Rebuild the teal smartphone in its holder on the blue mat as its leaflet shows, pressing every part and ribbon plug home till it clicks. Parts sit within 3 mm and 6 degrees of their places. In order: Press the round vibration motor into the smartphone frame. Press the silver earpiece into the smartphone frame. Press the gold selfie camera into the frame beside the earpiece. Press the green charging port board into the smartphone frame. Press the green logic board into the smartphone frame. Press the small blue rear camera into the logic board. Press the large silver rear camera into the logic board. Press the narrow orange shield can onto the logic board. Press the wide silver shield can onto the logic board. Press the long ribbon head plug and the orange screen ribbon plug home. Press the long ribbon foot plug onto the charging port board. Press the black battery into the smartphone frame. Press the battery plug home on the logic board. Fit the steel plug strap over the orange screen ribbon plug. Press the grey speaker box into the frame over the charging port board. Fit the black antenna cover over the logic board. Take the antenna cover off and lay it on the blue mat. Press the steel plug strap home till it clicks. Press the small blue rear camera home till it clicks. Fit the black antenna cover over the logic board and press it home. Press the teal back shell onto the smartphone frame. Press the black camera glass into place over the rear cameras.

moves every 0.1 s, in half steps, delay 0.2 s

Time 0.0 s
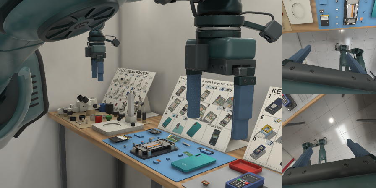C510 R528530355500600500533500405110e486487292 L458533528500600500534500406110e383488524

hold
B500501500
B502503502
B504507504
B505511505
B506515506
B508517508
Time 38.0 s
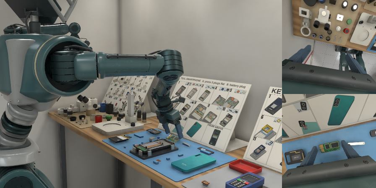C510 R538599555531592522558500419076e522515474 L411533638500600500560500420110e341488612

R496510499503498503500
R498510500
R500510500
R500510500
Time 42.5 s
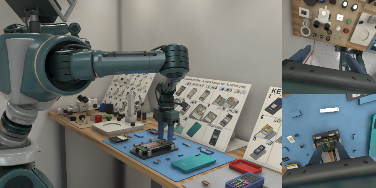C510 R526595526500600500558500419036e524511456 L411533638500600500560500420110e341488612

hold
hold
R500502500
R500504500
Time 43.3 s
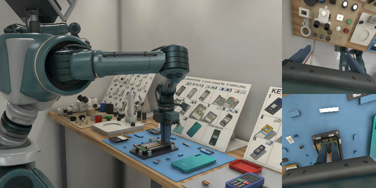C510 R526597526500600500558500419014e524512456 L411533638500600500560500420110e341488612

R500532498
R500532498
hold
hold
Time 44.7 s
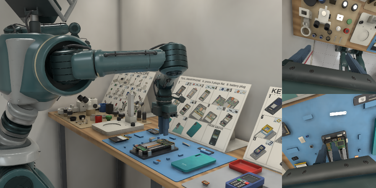C510 R524591537500600500556500417017e523511467 L411533638500600500560500420110e341488612

R491530559500504500500
R492526547500504500500
R495522534
R498512518
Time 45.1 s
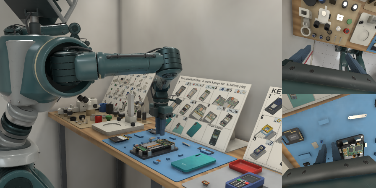C510 R521597551500600500554500416017e521515481 L411533638500600500560500420110e341488612

R499504506
hold
hold
R500508500500496500500
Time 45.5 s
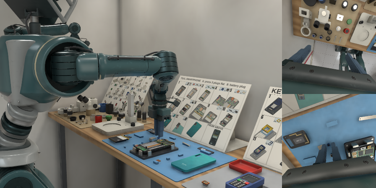C510 R520599554500600500553500415017e520516484 L411533638500600500560500420110e341488612

R500514500500492500500
R500514500
R500510502
hold
hold
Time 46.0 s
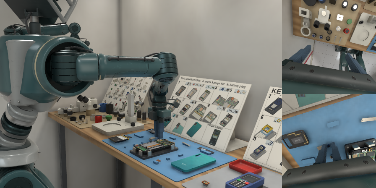C510 R521602555500600500556500417017e519518484 L411533638500600500560500420110e341488612

R500500500502500500490
hold
R500500498500500500500
hold
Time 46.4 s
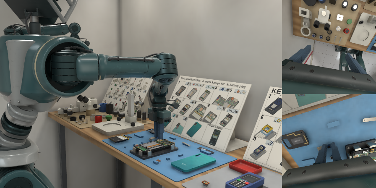C510 R520602555500600500556500417014e520518484 L411533638500600500560500420110e341488612

hold
R500500500
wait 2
R499478485
R497458467500498500500
R497454448
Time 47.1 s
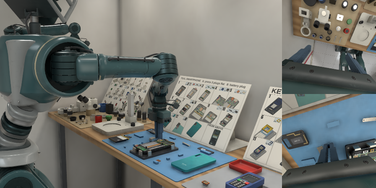C510 R520602554500600500557500418008e520517483 L411533638500600500560500420110e341488612

R495462438500498500500
R494474433500498500500
R496484436500498500500
R495498446
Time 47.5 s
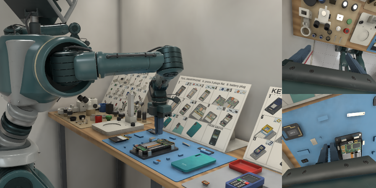C510 R520593544500600500557500418008e523511472 L411533638500600500560500420110e341488612

R496510460500498500500
R498520479e501500486
R499526494
R500522500
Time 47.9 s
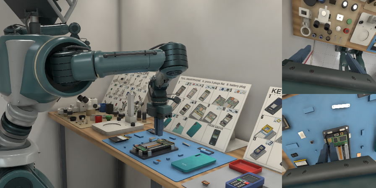C510 R519593531501600501559500419008e524510460 L411533638500600500560500420110e341488612

R500514500
hold
hold
R500500500500500500505
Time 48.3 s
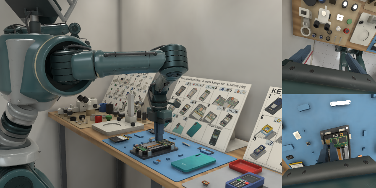C510 R519597531501600501559500419008e524511461 L411533638500600500560500420110e341488612

hold
hold
hold
hold
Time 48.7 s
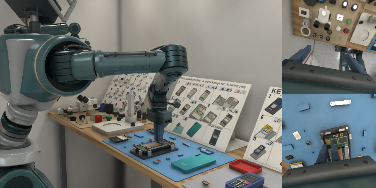C510 R519597531501600501559500419013e524511461 L411533638500600500560500420110e341488612

R500496500
R500492500
R500492500
R500494500500500500487
hold
R500500498500500502500
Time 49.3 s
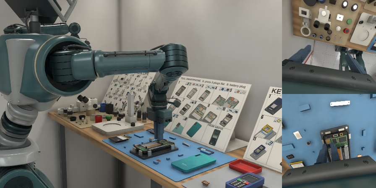C510 R519595531500600501559500419013e524510461 L411533638500600500560500420110e341488612

R500504498
R500508500
R500512500
R500516500
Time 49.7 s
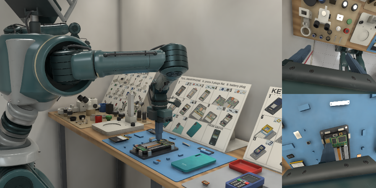C510 R519595531500600500559501419000e524511461 L411533638500600500560500420110e341488612

R500524500
R500532498
R500532498
hold
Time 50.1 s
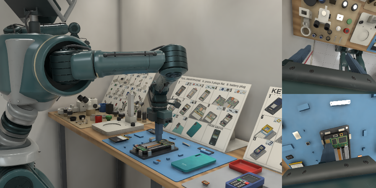C510 R519597531500600501559501419000e524511461 L411533637500600500560500420110e341488612

hold
hold
R500508498
R498484500
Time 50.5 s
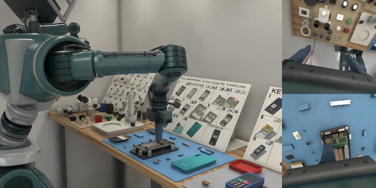C510 R519597531500600501559501419000e524512461 L411533637500600500560500420110e341488612

R494468511
R489462524500500498520
R484486537
R482512547
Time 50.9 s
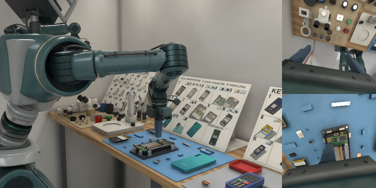C510 R518591533500600500559500419001e524509462 L411533638500600500560500420110e341488612

R479530549
R480536547
R483532539e491516549
R487522530500502500500
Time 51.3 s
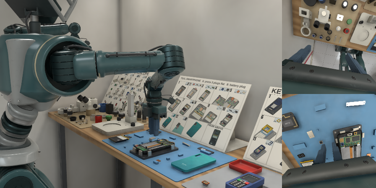C510 R513596544500600500559500419020e522513474 L411533638500600500560500420110e341488612

R492512517
hold
hold
hold
